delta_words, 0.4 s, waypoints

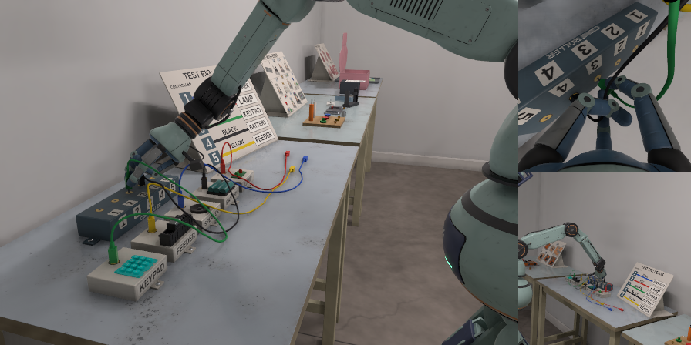R -267 306 827, -68 64 -35, -56 -77 -30, 18, tips 0 28 101, 12 3 146, -11 3 146. Base. Camera 378, 0 33 94, 100 0 0

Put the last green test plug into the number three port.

R right 1 down 6 tipaway 0 open 3t500500501i508506499m492506499 B500500500
